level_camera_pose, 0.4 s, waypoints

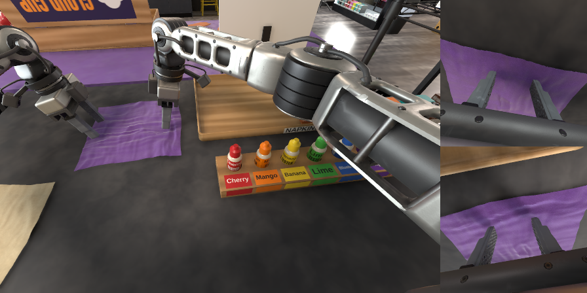R -152 335 414, -25 97 -5, 20 0 -98, 56. L -333 336 379, 25 97 5, -19 0 98, 55. Base. Head -8 48. Camera 367, 0 74 67, 100 0 0
R462584353475597495520500402056 L417584345525597505481500598055 B500500500 E500500

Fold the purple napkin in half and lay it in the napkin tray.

R462588354 L417588345525597505481500598055 E499499
